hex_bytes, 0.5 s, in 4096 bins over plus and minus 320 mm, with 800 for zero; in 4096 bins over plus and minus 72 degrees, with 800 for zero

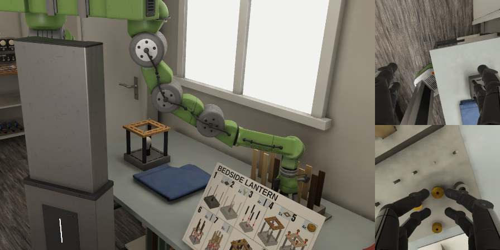R 386 756 1188, -1 100 0, 28 0 -96, 24, tips 19 -20 146, 18 20 147, -18 20 147, -18 -20 147. L -571 485 1776, 0 100 0, 87 0 49, 126, tips 18 74 147, 18 -74 147, -18 -74 147, -18 74 147. Base. Camera 826, 1 34 94, 100 -4 0

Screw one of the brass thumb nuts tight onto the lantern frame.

8027FF902800800800DD48008168018007E18038007E18038008268007FF802800800800800000800800800800800800800800800800800800800800800
